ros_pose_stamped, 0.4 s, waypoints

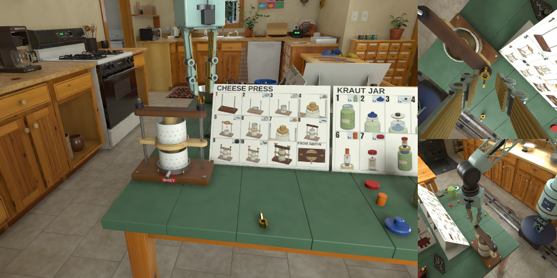R 928 -129 309, 0 0 -100, 60 -80 0, 37. Base. Camera 131 -280 491, 90 15 -40, 15 -99 -2
pose: {position: {x: 0.9282, y: -0.1295, z: 0.3089}, orientation: {x: 0.950, y: 0.313, z: 0.000, w: 0.001}}
gripper: {position: 0.0371}
base: {forward: 0.0000, left: 0.0000, turn_left: 0.000}

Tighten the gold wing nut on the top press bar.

pose: {position: {x: 0.9422, y: -0.1484, z: 0.3087}, orientation: {x: 0.949, y: 0.315, z: 0.002, w: -0.001}}
base: {forward: -0.0001, left: 0.0002, turn_left: 0.000}
